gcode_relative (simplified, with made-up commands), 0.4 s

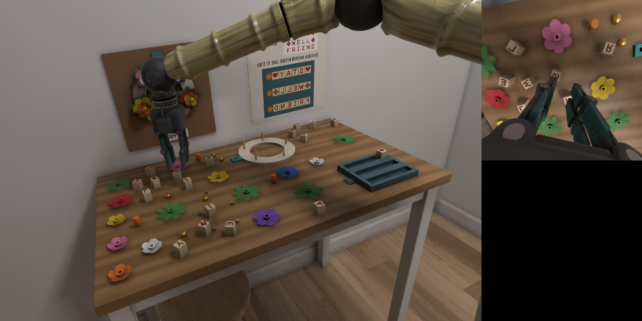R 878 167 862, -1 0 -100, -60 -80 1, 28. Base. Camera 123 391 1235, 77 -44 -46, -53 -84 -9

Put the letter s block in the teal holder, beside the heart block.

G91 G1 X6.9 Y11.6 Z-10.3 A0.0 B0.2 C3.3 S28.1
